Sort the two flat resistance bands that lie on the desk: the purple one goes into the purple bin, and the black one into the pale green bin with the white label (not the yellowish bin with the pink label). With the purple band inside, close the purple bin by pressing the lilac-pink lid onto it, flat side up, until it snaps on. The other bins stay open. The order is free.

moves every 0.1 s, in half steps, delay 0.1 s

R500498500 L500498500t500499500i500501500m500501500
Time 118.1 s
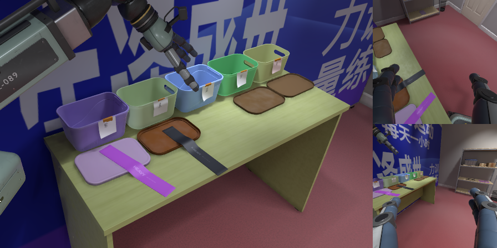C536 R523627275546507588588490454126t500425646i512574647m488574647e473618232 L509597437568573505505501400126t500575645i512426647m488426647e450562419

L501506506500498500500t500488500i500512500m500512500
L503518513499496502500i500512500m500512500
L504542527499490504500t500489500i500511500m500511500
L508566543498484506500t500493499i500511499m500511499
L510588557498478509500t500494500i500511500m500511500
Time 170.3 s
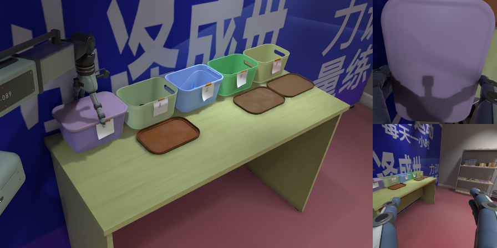C536 R523627275546507588588490454126t500425646i512574647m488574647e473618232 L428674500500600500564501423126t500587638i512415640m488415639e422610476

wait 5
L500504500
L500510500
L500514500
L500518500
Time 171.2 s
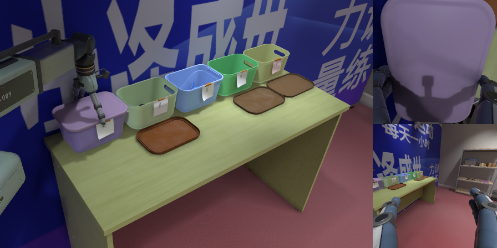C536 R523627275546507588588490454126t500425646i512574647m488574647e473618232 L428674500500600500564501423126t500587638i512415639m488415639e422610476

L500520500
L500522500
hold
hold
hold
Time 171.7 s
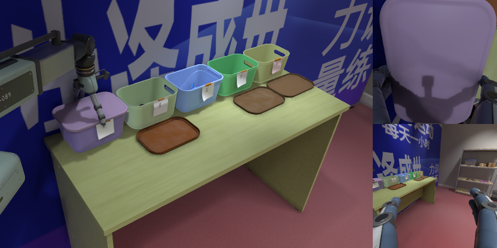C536 R523627275546507588588490454126t500425646i512574647m488574647e473618232 L428675500500600501564501423126t500587638i512414639m488414639e422611476

L498508499t500483508i500512506m500512506
L498498499t500485507i500511505m500510505
L500490500t500487507i500510505m500509505
L500484500t500488506i500509505
Li500508504m500508504
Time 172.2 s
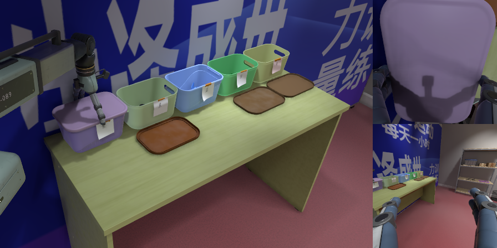C536 R523627275546507588588490454126t500425646i512574647m488574647e473618232 L428674500499600500564501423126t500586639i512414639m488414639e422610476

Lt500489505
L500490497t500490505
hold
hold
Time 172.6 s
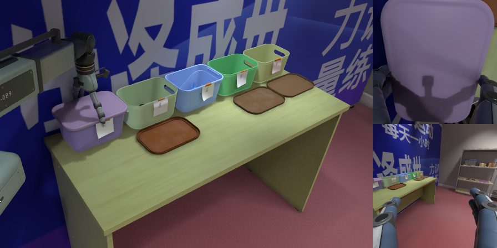C536 R523627275546507588588490454126t500425646i512574647m488574647e473618232 L428673500499600500564501423126t500586639i512414639m488414639e422609475

L500496500m500507504
Li500507504
hold
hold
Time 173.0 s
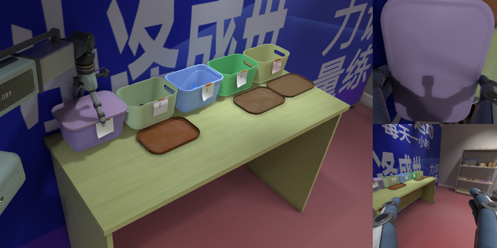C536 R523627275546507588588490454126t500425646i512574647m488574647e473618232 L428673500499600501564501423126t500586639i512414639m488414639e422609475

hold
hold
L504500495
L505504494
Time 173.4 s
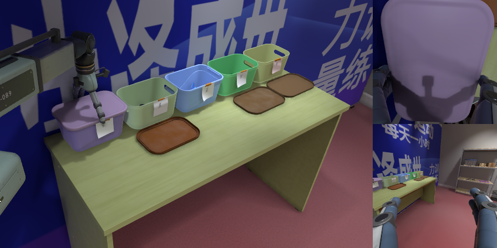C536 R523627275546507588588490454126t500425646i512574647m488574647e473618232 L428673500499600501564501423126t500586639i512414639m488414639e422609475

L505508494
L504510495
hold
hold
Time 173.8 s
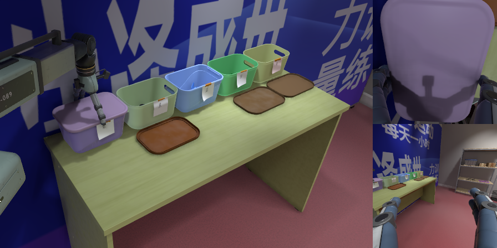C536 R523627275546507588588490454126t500425646i512574647m488574647e473618232 L429674499499600501564501423126t500586639i512413639m488413639e422610475

hold
Lt500496502i500504502m500504502
Lt500501500i500501500m500501500
Lt500502498i500498498m500498498
Lt500504497i500496497m500496497
Lt500508493i500491494m500492494
Li500493495
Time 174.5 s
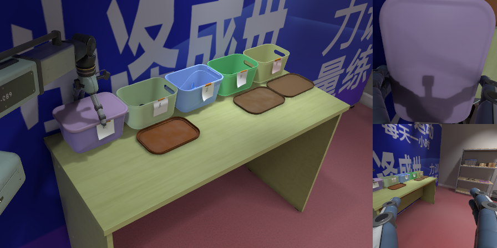C536 R523627275546507588588490454126t500425646i512574647m488574647e473618232 L429675499499600500564501423126t500589636i512410637m488410637e422611475

Lt500505496i500495496m500496497
Lt500501499
L499490502i500495496
L499478502m500497498
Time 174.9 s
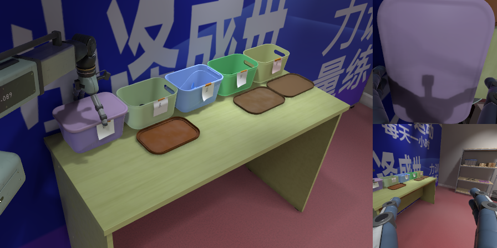C536 R523627275546507588588490454126t500425646i512574647m488574647e473618232 L429675499499600500564500423126t500595632i512408635m488407634e422611475

L500458497i500494496
L501438490501498498500
L503422474505494497500i500494496m500497498
L510412451509490492500i500494496
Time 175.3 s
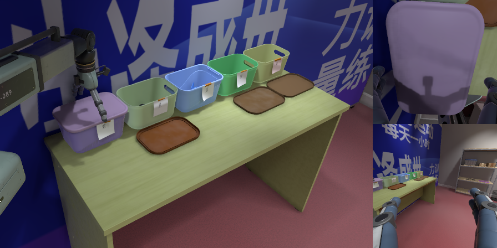C536 R523627275546507588588490454126t500425646i512574647m488574647e473618232 L429669498500600501564500423126t500595632i512406634m488406633e422607474

L518408429513486487500i500497498m500499500
L522406414513484485500i500501500m500501500
L522408411514482483500m500501501
L520414413513482485500
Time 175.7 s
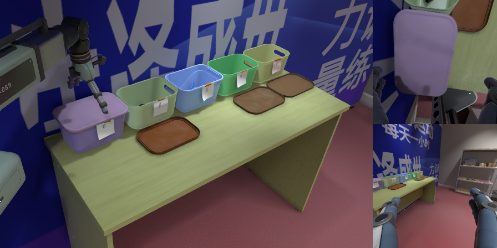C536 R523627275546507588588490454126t500425646i512574647m488574647e473618232 L432653487507599508570501429126t500595632i512406634m488406634e420593458

L519426424512484486500i500499500
L514442439509488489500
L509460461506492492500
L505476478
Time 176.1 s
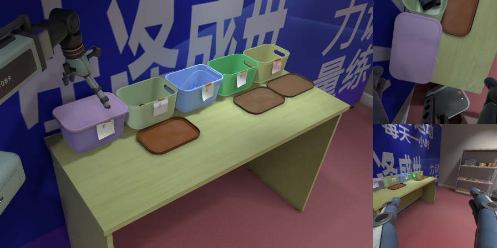C536 R523627275546507588588490454126t500425646i512574647m488574647e473618232 L434644476512598515576500434126t500595632i512405634m488406634e418587444

L503488490
hold
hold
hold
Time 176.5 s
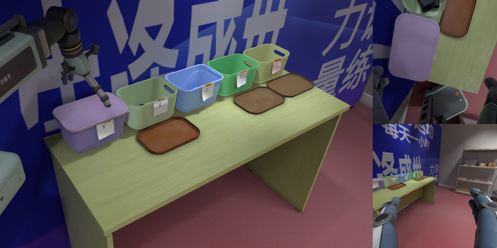C536 R523627275546507588588490454126t500425646i512574647m488574647e473618232 L435642475513598515576500435126t500595632i512405634m488406634e418586443

hold
hold
hold
hold
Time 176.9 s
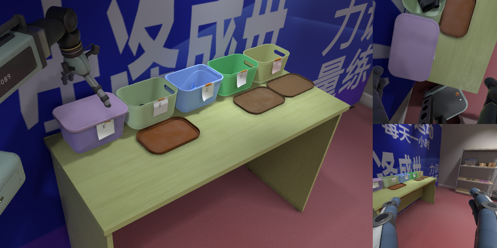C536 R523627275546507588588490454126t500425646i512574647m488574647e473618232 L435642475513598515576500435126t500595632i512405634m488406634e418586443

hold
hold
hold
hold
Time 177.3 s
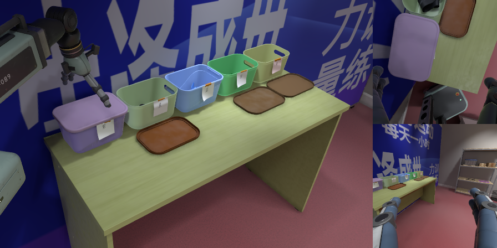C536 R523627275546507588588490454126t500425646i512574647m488574647e473618232 L435642475513598515576500435126t500595632i512405634m488406634e418586443

done
